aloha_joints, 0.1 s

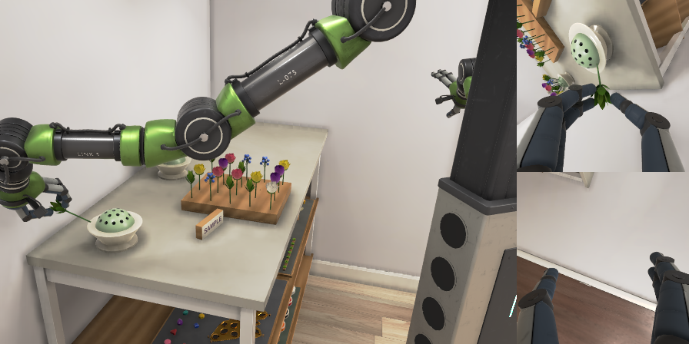R joints 17 -6 138 -12 -92 -20, 537 -380 1162, 94 -25 -22, 29 31 90, 126, tips 0 -75 146, 12 74 147, -12 74 147. L joints 79 47 44 21 -76 -142, 328 824 1002, 62 -40 -68, -13 80 -59, 20, tips 0 19 145, 12 -18 147, -12 -17 147. Torso joints 708. Base. Camera -648 676 1471, 87 -30 -39, -31 -95 3
[1.387, 0.826, 0.775, 0.363, -1.319, -2.474, 0.16, 0.000, 0.019, 0.145, 0.012, -0.018, 0.147, -0.012, -0.017, 0.147, 0.302, -0.104, 2.411, -0.216, -1.609, -0.340, 1.00, 0.000, -0.075, 0.146, 0.012, 0.074, 0.147, -0.012, 0.074, 0.147, 0.708, 0.000, 0.000, 0.000]

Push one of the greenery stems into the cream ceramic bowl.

[1.386, 0.824, 0.778, 0.361, -1.319, -2.474, 0.04, 0.000, 0.015, 0.144, 0.012, -0.014, 0.146, -0.012, -0.014, 0.146, 0.302, -0.104, 2.412, -0.217, -1.609, -0.340, 1.00, 0.000, -0.075, 0.146, 0.012, 0.074, 0.147, -0.012, 0.074, 0.147, 0.708, 0.000, 0.000, 0.000]
